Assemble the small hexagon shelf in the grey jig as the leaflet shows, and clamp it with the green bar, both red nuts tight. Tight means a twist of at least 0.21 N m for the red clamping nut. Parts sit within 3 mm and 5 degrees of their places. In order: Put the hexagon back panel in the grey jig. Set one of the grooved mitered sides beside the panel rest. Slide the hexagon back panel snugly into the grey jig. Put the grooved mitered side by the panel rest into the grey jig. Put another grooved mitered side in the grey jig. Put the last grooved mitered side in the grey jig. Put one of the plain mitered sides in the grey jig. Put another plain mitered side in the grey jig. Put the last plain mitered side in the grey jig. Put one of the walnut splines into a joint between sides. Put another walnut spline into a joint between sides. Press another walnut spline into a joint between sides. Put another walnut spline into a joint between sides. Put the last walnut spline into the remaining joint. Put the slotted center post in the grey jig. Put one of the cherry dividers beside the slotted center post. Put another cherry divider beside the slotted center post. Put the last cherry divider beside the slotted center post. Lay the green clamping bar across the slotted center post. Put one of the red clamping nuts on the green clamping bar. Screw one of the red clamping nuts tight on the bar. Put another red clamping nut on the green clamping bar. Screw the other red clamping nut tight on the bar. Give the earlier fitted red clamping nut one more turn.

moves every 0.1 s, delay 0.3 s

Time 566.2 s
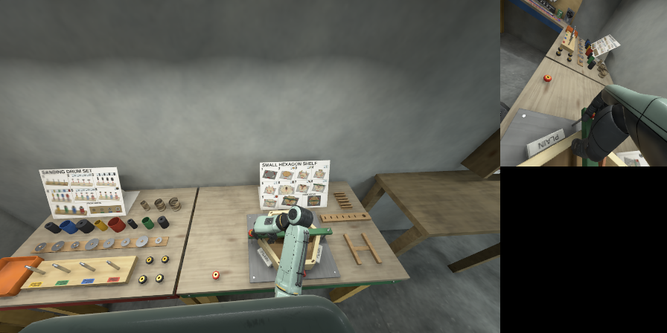C542 R516692340501600500406501533025t519525648i519586650m508552590r487548579e522666259 E586542

R486500517500498501500
R493500522500498500500
R498500518
hold
hold
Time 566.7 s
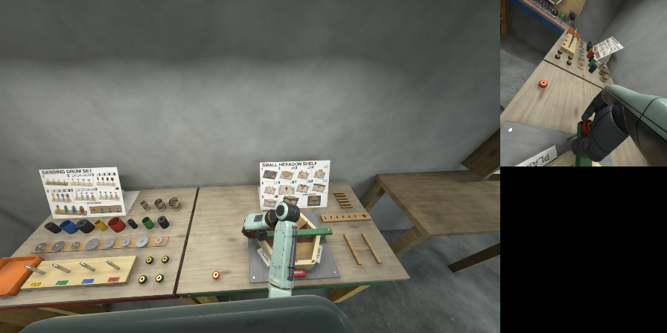C542 R506692345501600500405501530025t519525648i520587650m508552590r487548579e520665261 E586542

R500499499
hold
R505500503
R514500508
R519500508
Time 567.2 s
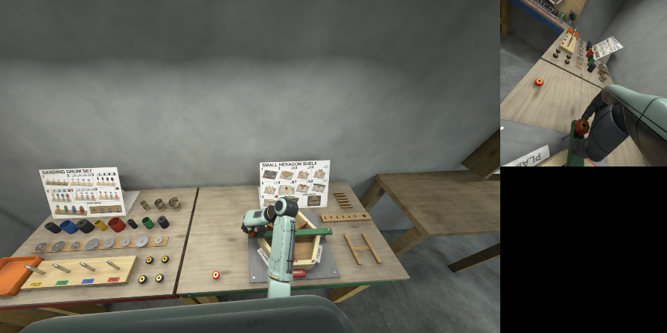C542 R505692348501600500404501529025t519525648i520587650m508552590r487548579e520664266 E586542

R520500505
R519500498i500493499
R517500491i501492499
R512500485i501491499
R506500481
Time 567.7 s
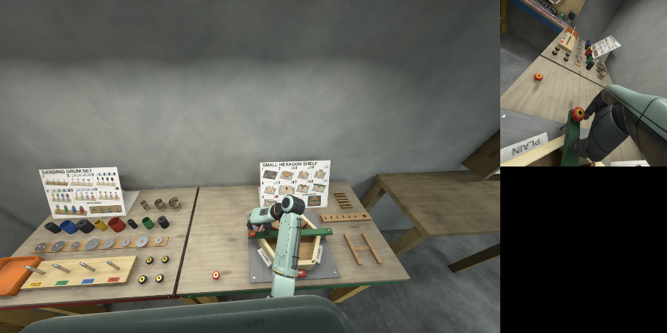C542 R513692351500600500404500530028t519525648i519592650m508552590r487548579e523663268 E586542

R498501481i500497500
R491501484
R486500487i500501500
R482501489i499503501
R480500497i499504500
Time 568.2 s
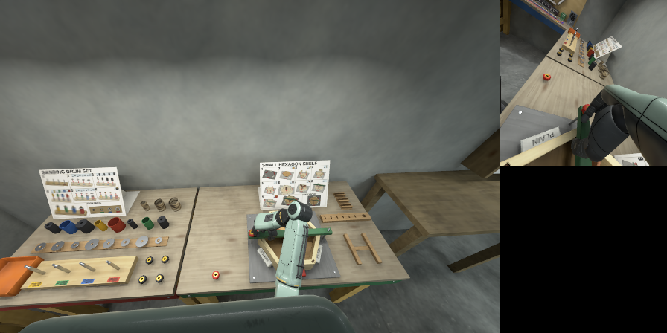C542 R516692343501600500404500530023t519525648i520582649m508552590r487548579e523665262 E586542

R480500508
R485500517i500502500
R492500522
R498500517
hold
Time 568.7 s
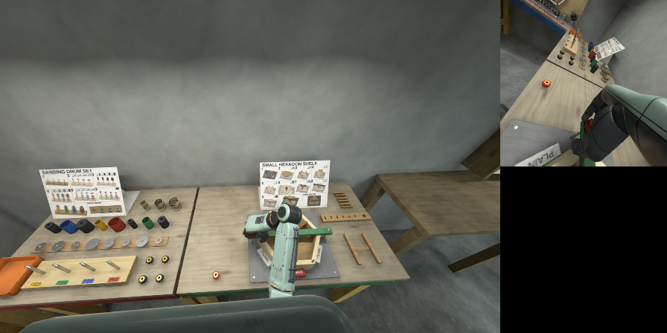C542 R506692344501600500404501529025t519525648i520586650m508552590r487548579e520665262 E586542

R500499501
R500499499
hold
hold
R500497501t500498500i499503500
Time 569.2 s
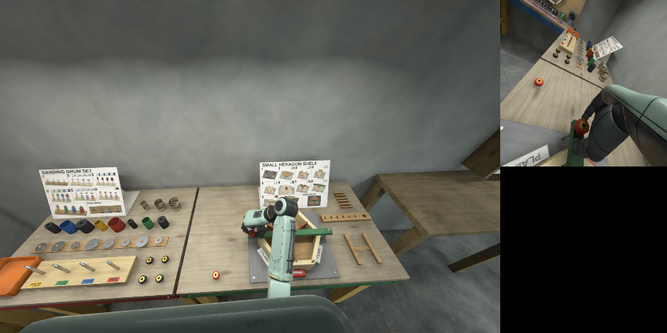C542 R505692349501600500404501529025t519525648i520587650m508552590r487548579e520664266 E586542

R500493500t500497500
R498484498i500503500
R495476496
R487479489i500501500
R478488481
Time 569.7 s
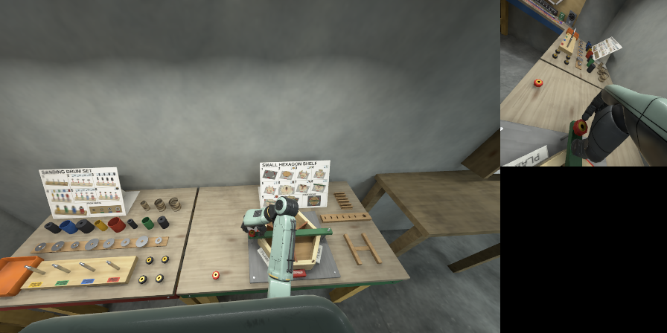C542 R505688348501600500404501529029t519523648i519589650m508552590r487548579e520664266 E586542

R468503473
R461517467
R459527464
R459531464
R459533465
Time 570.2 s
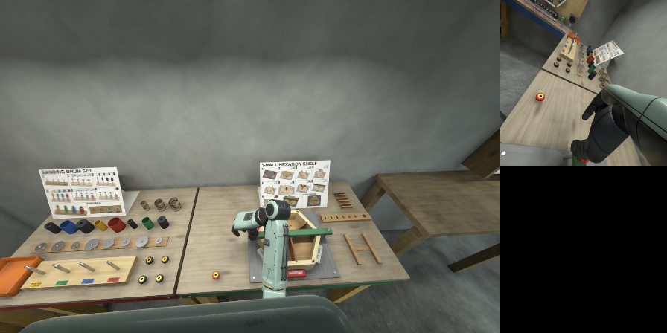C542 R493684339501600500404501529030t519523648i520590650m508552590r487548579e517666261 E586542

R460534466
R463534468500499502500
R468532472t500501500i500498500
R478526481t500502500i500497500
R488520490t501507499i501493499m500500497r500500498
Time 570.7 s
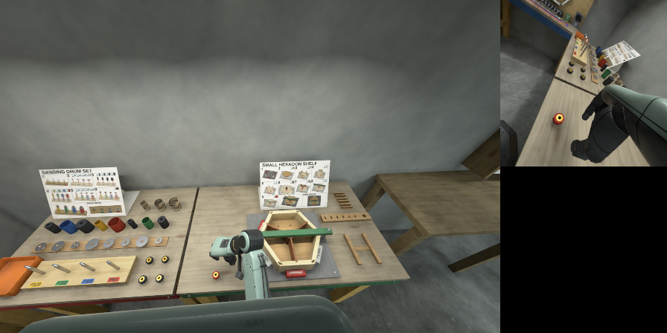C542 R471702319502600500404502529030t519523648i520590650m508552590r487548579e513669237 E586542

R495513497t500500501i500499500m499500500r500500501
R499506500t500505500i500495500m500500499r500500499
R500502500t500498501i499502501m500500502r500500501
Rt500499500
Rr500500501
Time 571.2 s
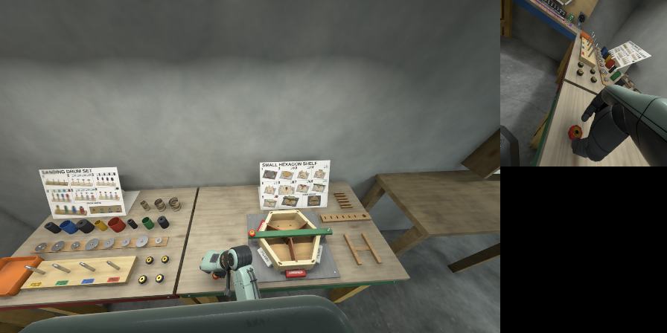C542 R462713312500600500404500529024t520526648i520586650m508552588r487548579e516669227 E586542

hold
hold
R500507500
R500514500t500502500i500496499
R501516500t500506500i501492500
R501513501t500509500i501490500
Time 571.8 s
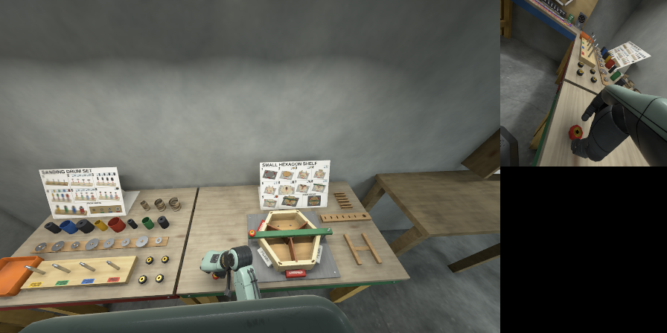C542 R462714312500600500404500529026t519525649i520587650m508552590r487548580e516669227 E586542

R500507500t500511500i500495500
Rt500504500i500495500
Rt500500499i500496499
Rt501504498i502489497m500500498r500500498
Rt501512497i502485496m500499496r500500496
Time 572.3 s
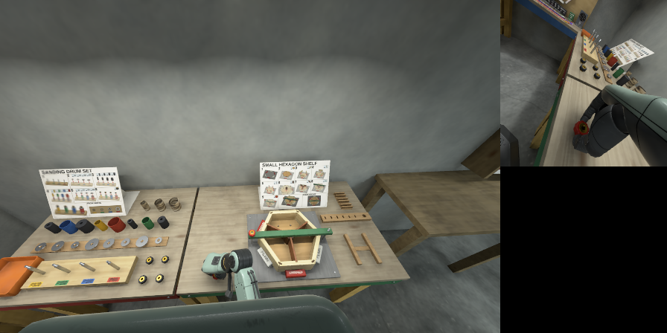C542 R462720312500600500404500529013t519534649i520580651m508552590r487548580e516669226 E586542

Rt501515496i502485496
Rt502516496i502487496m500500496r500500496
R500497500i502487496m500500496r500500497
R502493501500501500500i502486496m500500496r500500497
R508483503500503500500m500500496r500501497
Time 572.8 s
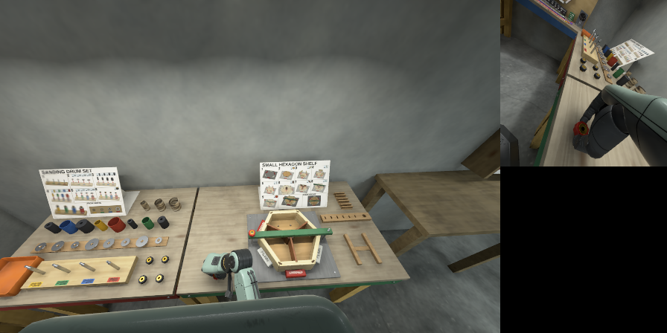C542 R462720312500600500404500529012t519533648i521576650m508552586r487549576e516669226 E586542

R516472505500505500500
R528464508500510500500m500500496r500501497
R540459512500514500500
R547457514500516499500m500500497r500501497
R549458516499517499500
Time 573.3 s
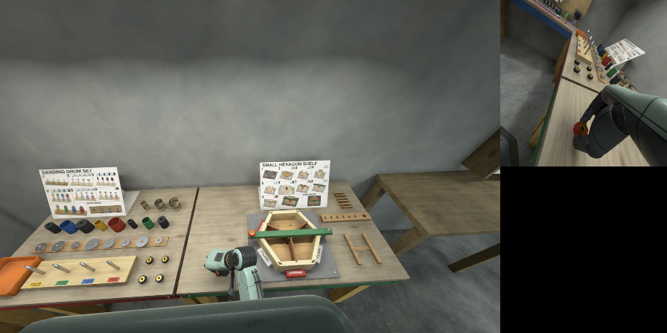C542 R468710314500600500406499535012t520533648i521576650m508552581r487550571e516669226 E586542

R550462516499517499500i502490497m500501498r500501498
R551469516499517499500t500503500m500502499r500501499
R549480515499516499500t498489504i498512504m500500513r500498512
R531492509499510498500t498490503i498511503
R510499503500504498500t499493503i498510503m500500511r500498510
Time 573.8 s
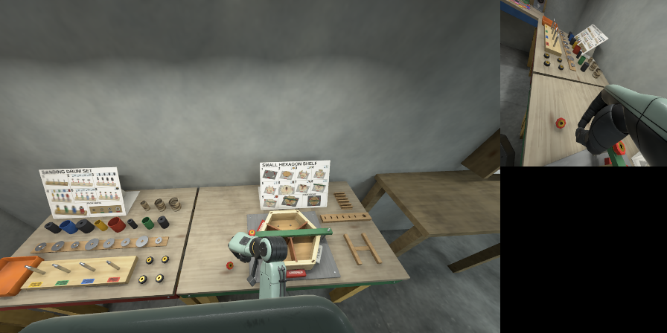C542 R497686323499600500424499565000t521546645i523563646m508553576r487551568e514670231 E586542

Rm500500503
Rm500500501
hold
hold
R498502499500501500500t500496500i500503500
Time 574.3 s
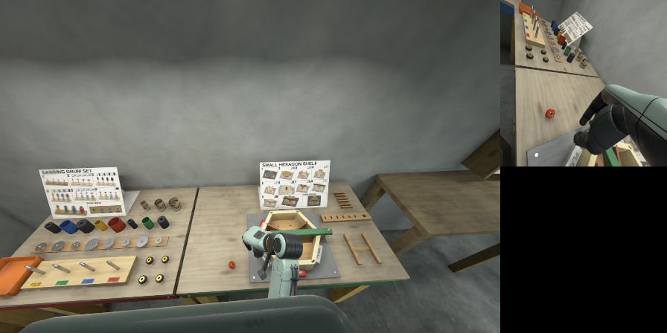C542 R505685325500600500430500572007t519538649i521574650m508552590r487548580e514670234 E586542

R495505497500503500500t500493500i499507500
R485513493500508500500t500490500i499510500
R473523488500514500500t500489500i499511500
R469529486500516500500t500490500i499509500
R470532486501516500500i499506500
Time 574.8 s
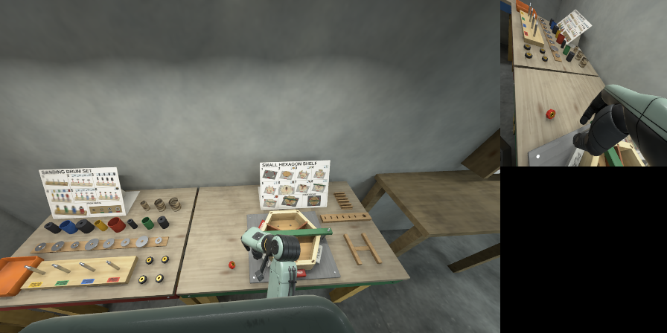C542 R501688324500600500435500576016t519532649i520581650m508552590r487548580e513669228 E586542

R474533488501514500500t500501500i500499500
R482532492501510501500t500502500i500499500
R490528496501506501500
R496518498
R499509499
